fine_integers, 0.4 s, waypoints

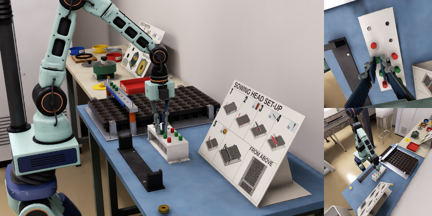R 414 -70 971, 0 1 -100, 100 1 0, 13. Base. Camera -147 -1669 1656, 31 89 -34, 94 -35 -4
41425,-6988,97083,-22091,-22306,-105,1270,0,0,0

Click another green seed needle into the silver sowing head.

41345,-6651,103720,-22088,-22307,-102,0,-11,-13,0
